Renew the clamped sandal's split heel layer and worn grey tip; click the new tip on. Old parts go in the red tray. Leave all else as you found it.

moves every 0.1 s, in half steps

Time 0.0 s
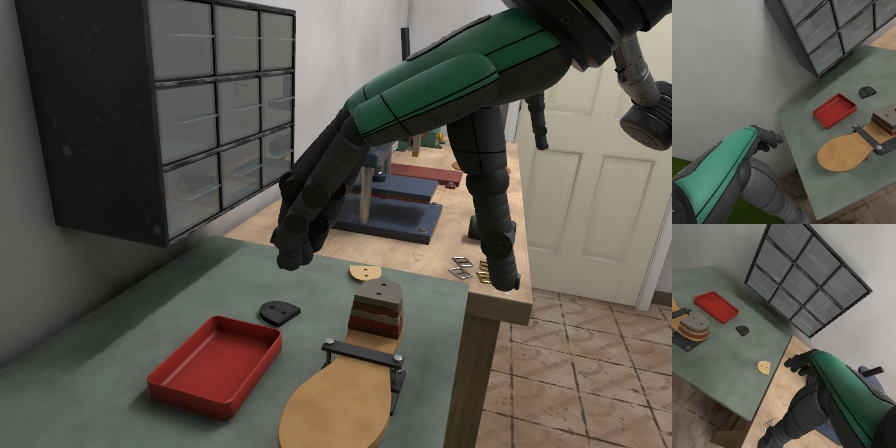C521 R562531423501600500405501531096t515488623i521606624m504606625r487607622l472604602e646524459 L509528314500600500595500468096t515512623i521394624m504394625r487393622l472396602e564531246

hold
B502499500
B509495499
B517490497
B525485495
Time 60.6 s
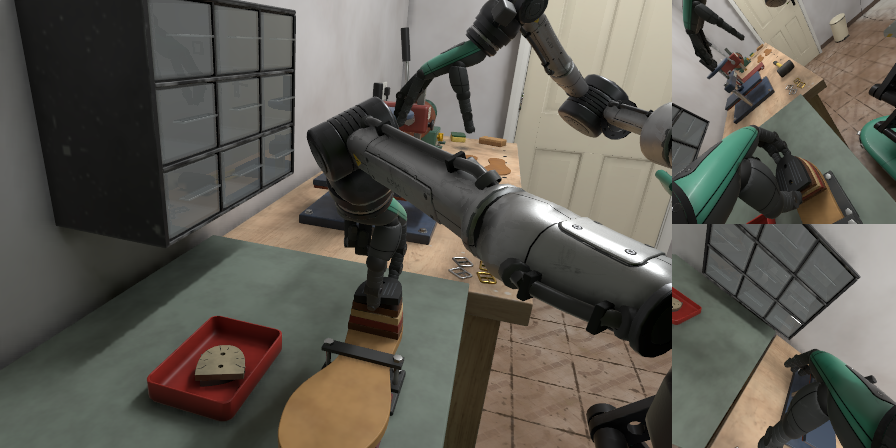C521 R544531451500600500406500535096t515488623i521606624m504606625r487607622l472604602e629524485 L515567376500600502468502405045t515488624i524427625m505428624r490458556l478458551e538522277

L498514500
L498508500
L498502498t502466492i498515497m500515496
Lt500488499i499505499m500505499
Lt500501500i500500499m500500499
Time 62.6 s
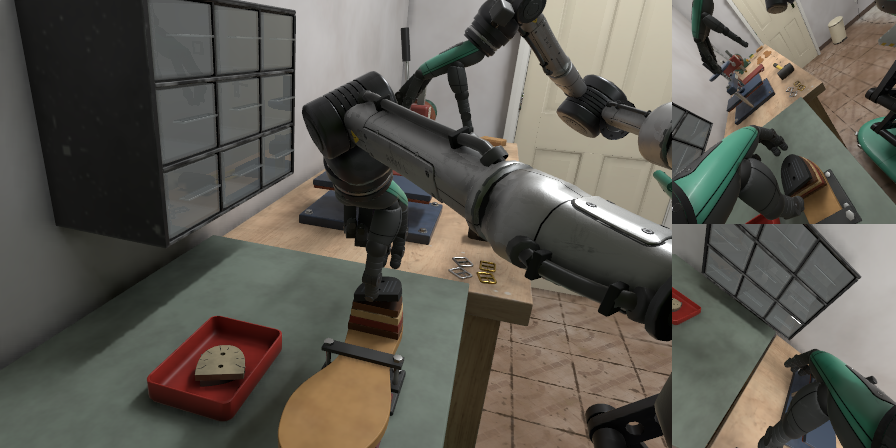C521 R544531452501600500406501535096t515488623i521606624m504606625r487607622l472604602e628524485 L514561374500600502467502406068t515495624i524412625m506412626r490460566l479461560e539520276

L502492500
hold
Lt500497500i500504500m500503500
Lt500491500i500509500m500508500
Lt500488500i500513500m500512500
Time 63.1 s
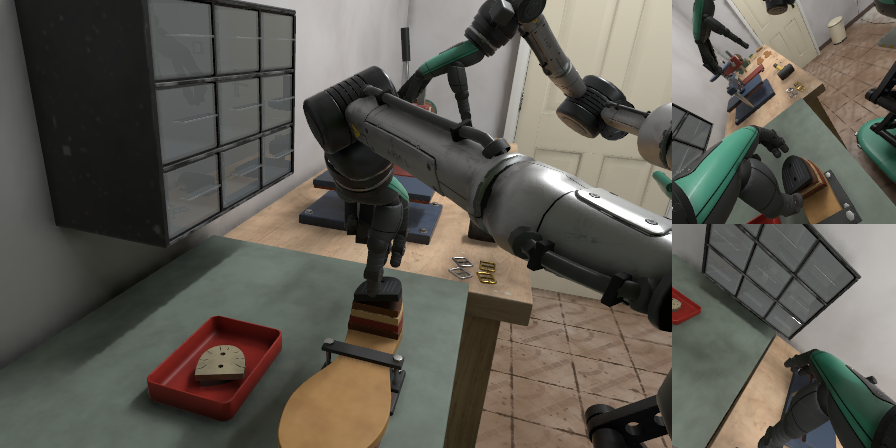C521 R544531452501600500406501535096t515488623i521606624m504606625r487607622l472604602e628524485 L515561374500600502467502406056t515489624i524418625m506418626r490460566l479461560e539519276

Lt500488500i500512500m500512500
Lt500490500i500512500m500513500
Lt500491500i500507500m501506500
Lt500492500i500505500m501506499
Lt500497500i500503500
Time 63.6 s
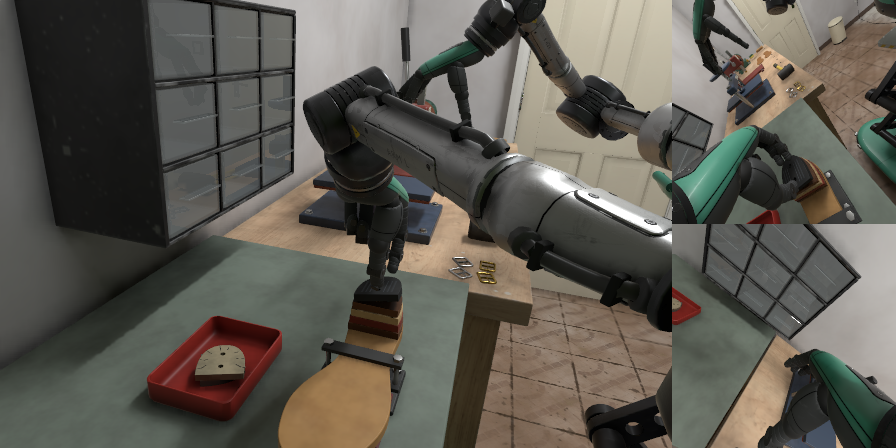C521 R544531452501600500406501535096t515488623i521606624m504606625r487607622l472604602e628524485 L515561374501600502467502406026t515474625i524433625m507433625r490460566l479461560e539519276

Lt500501500i500501500m500501500
Lt501491498i500505499m499505499r500500499l500500499
Lt500498500i500501500m500501500r499500500l501500500
Lt500491498i500504499m500504499r500500499l500500499
Lt499503501i500498501m500498501r500500501l500500501
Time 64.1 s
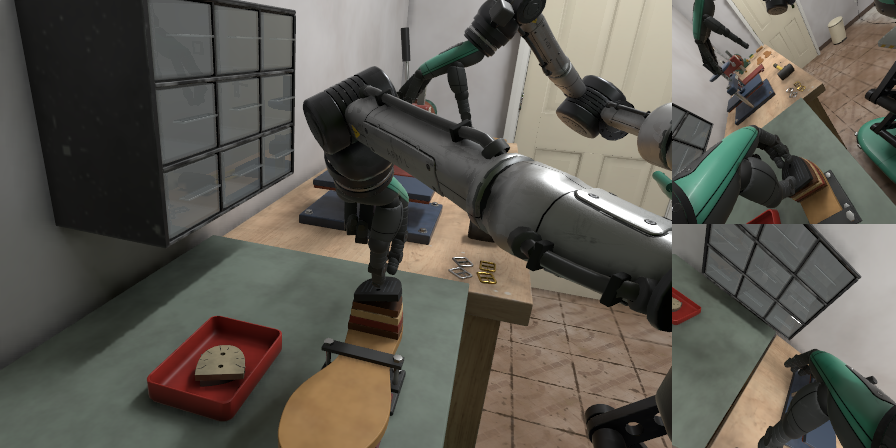C521 R544531452501600500406501535096t515488623i521606624m504606625r487607622l472604602e628524485 L515561374501600502467502406016t515468623i524437625m506437625r490460565l479461559e539519276

hold
Lt500504501
L500500500
L500508500l500500499
L500516500
L500518500
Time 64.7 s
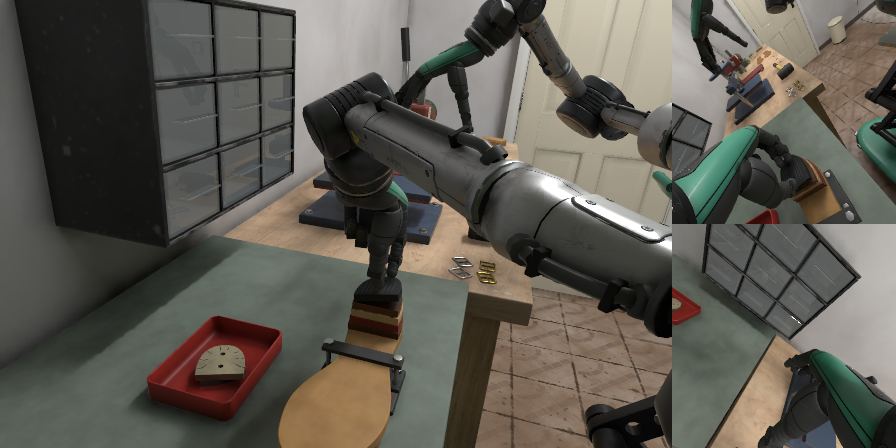C521 R544531452501600500406501535096t515488623i521606624m504606625r487607622l472604602e628524485 L515563374501600502467502406023t515472624i524434626m506434626r490460566l478461560e539520276

L500516500
L500518500
L500522500
L500528500
L498532500t500497500i500499500
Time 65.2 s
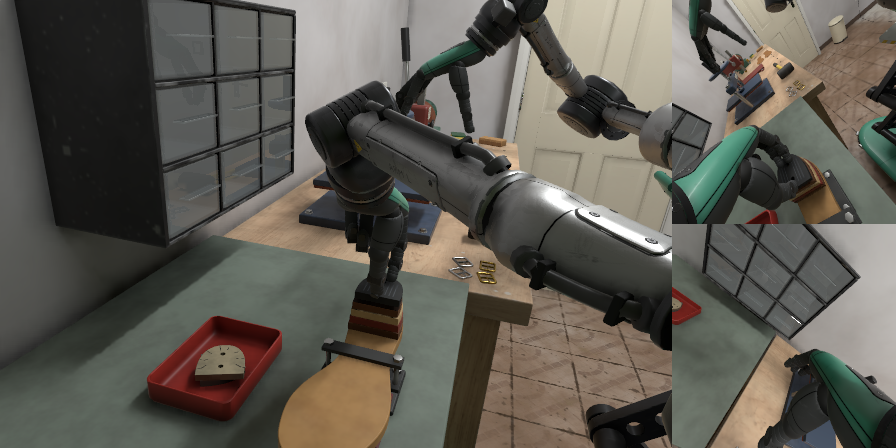C521 R544531451500600500406500535096t515488623i521606624m504606625r487607622l472604602e628524485 L515564374500600503467502406024t515475625i523436625m506435625r490460566l478461559e539521276

hold
Lt500495499
Lt501495499i501498501
Lt501494499m501498501
Li501497501m501497501
Lt501493499i500497501m500497501
hold
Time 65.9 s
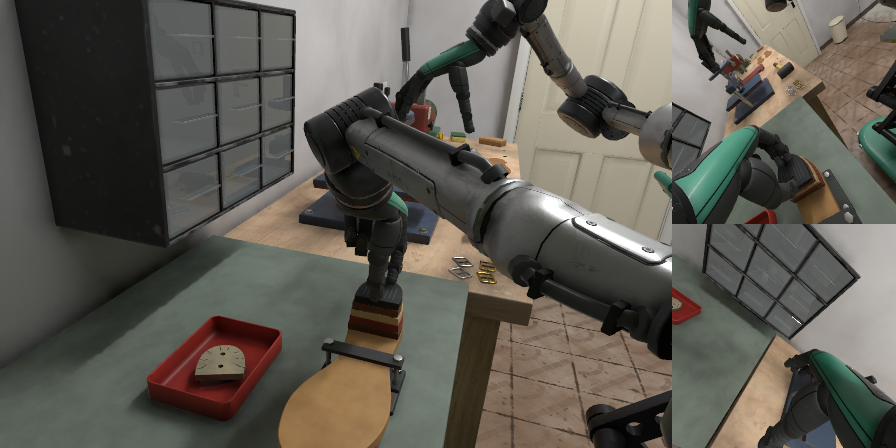C521 R544531451500600500406500535096t515488623i521606624m504606625r487607622l472604602e628524485 L515565374500600503467503406024t515474625i524435625m507435625r490460566l478461559e539521276

L500514500i500497501
L498506500t501493498
L498498500t501493498
L500492502t500496499i500495501m500495502
L501490504t500503499i500489500m500489501
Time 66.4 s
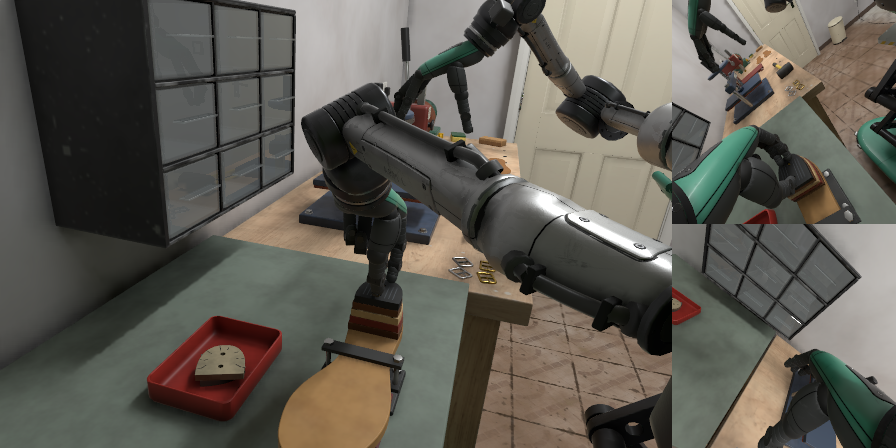C521 R543531452501600500406501535096t515488623i521606624m504606625r487607622l472604602e628524485 L515564374501600502467502406024t515469623i524430626m506430626r490460566l478461559e539521276

L501492504t500516501i500488500m500487500
L502496502t500521501i500486500m500486499
Lt500521501i500486500m500486499
L500500500
Li500495499
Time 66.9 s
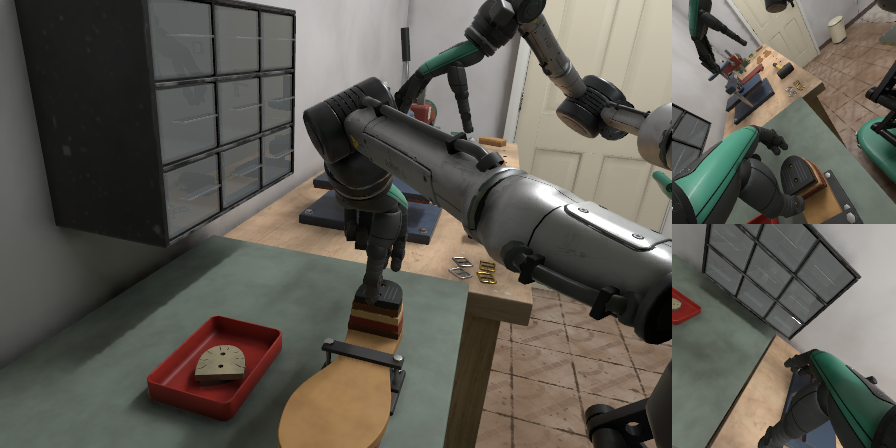C521 R544531452501600500406501535096t515488623i521606624m504606625r487607622l472604602e628524485 L515563375501600502467502406070t515496625i524410626m506410625r490460566l478461559e538520277

hold
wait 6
L500502500
L500508500
L500516500t500499500i500504500m500503500
L500518500t500497500i500506500m500505500
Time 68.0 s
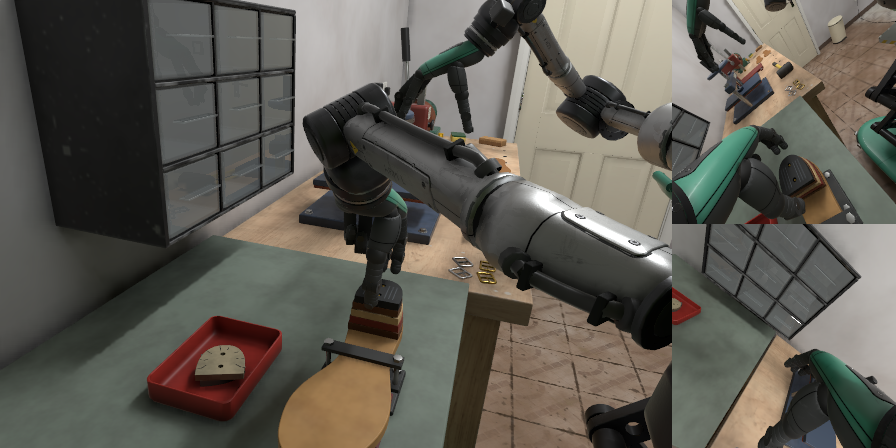C521 R544531452501600500406501535096t515488623i521606624m504606625r487607622l472604602e628524485 L515565375501600501467502406072t515497625i524410625m506410625r490460566l478461559e538521277

L500516500i500506500m500505500
L502510500t500497500i500506500m500505500
Lt500497500i500506500m500505500
Lt500497500i500505500m500505500
Lt500497500i500505500m500505500
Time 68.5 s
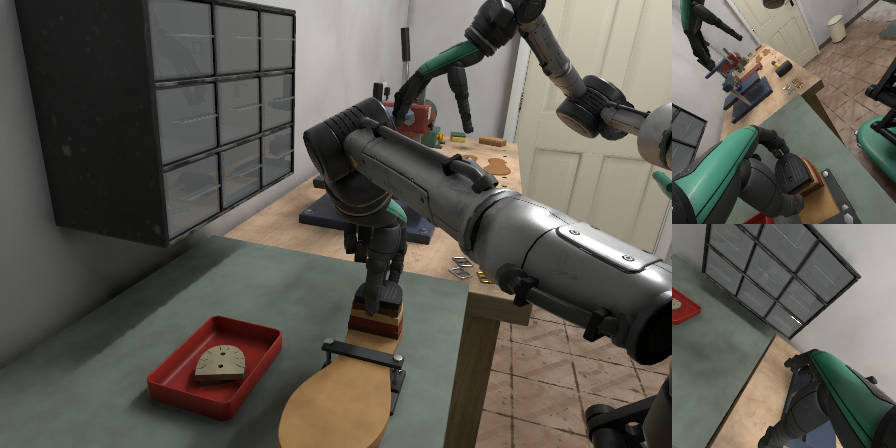C521 R544531452501600500406501535096t515488623i521606624m504606625r487607622l472604602e628524485 L515567375501600502467502406058t515492625i524420625m506418625r490460566l478461559e538522277

Lt500497500i499500500m500505500
Lt500497500i500499500m500505500
Lt500496500m500500499
Lt500496500m500499500
L498498498t500496500
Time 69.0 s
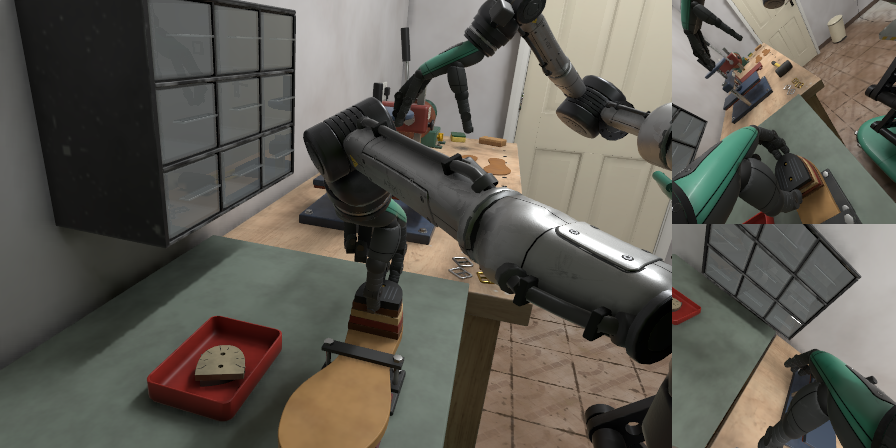C521 R544531452501600500406501535096t515488623i521606624m504606625r487607622l472604602e628524485 L515567375501600502467502406052t515487625i524419625m506420625r490460566l478461559e538522277

Lt500495500
L500496500t500495500
Lt500500499
Lt500494499i499504500m500504499r500500499
Lt500487498i499507500m500508498r500500497l501500497
Lt501483497i499509499m500509497
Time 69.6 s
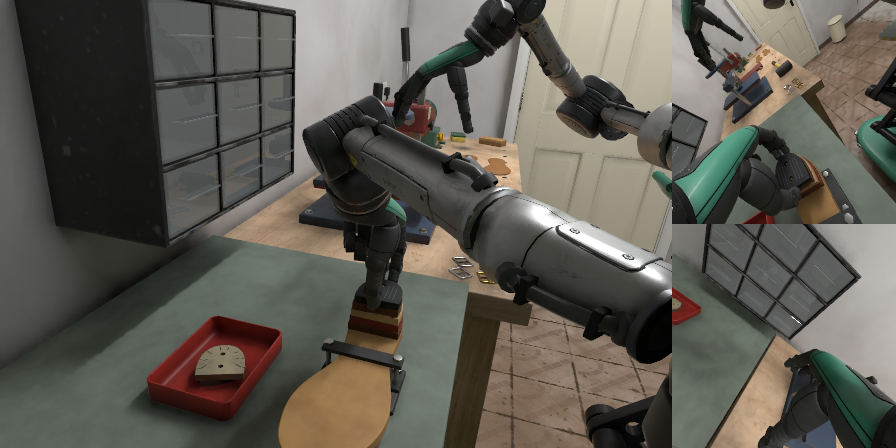C521 R544531452501600500406501535096t515488623i521606624m504606625r487607622l472604602e628524485 L515567375501600502467502406048t515483624i524420625m506421625r490460564l479461558e538522277

Lt501483497m500508498r500500497
Lt501482497i499509499m500509498r500500497l501500498
Lr500500497l501499498
Lr500500497l500500498
Lr500500497l500500498
hold
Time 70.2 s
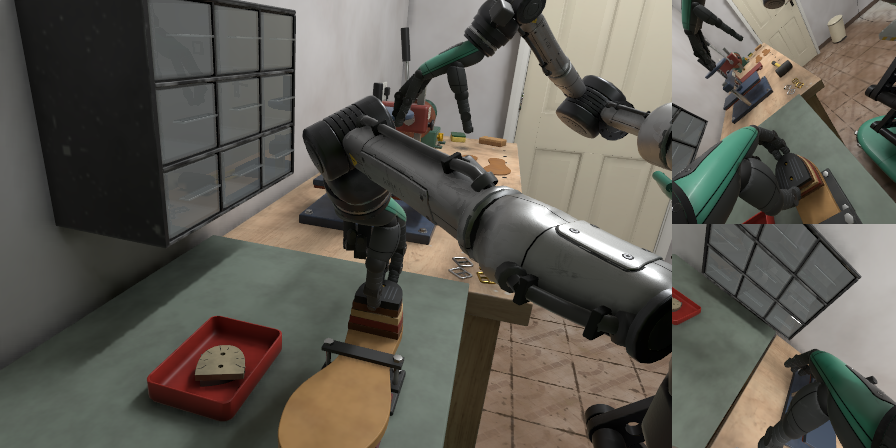C521 R544531452501600500406501535096t515488623i521606624m504606625r487607622l472604602e628524485 L515567375501600501467502406047t515483624i524421625m506422625r490460559l479460554e538522277

Lr500499498l500499498
hold
hold
L500496500r500499499l500499499
L500494500
hold
Lr499499499
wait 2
L502496500t500491499i500505500m500505499
Lt500500499i500501500m500501500
L502498500t500501500i500499500m500499500r501500500
Lt500501500i500498500m500498500
Lt500501500i500497500m500497500
